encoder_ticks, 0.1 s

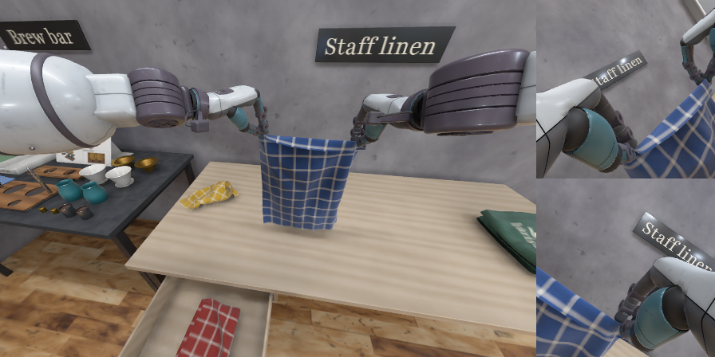R joints 165 53 -131 133 45 -57 93, 678 -163 1272, 46 4 -89, 89 6 46, 0, tips 18 55 151, 32 68 154, 6 68 154. L joints 141 65 -109 128 47 -27 61, 680 105 1286, 48 -38 -79, -63 48 -61, 0, tips 21 -49 153, 31 -61 155, 11 -63 156. Torso joints 484. Base. Head 9 35. Camera 201 13 1464, 81 12 -58, 15 -99 0
3924,2648,554,3558,2564,1394,3112,0,18,55,151,32,68,154,6,68,154,3654,2786,812,3504,2582,1741,2742,0,21,-49,153,31,-61,155,11,-63,156,484,0,0,2048,2145,2451

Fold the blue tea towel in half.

3907,2638,587,3570,2589,1321,3133,0,26,87,135,28,43,142,7,56,148,3665,2790,808,3517,2597,1730,2736,0,26,-89,134,28,-35,141,7,-47,146,483,0,0,2048,2145,2451
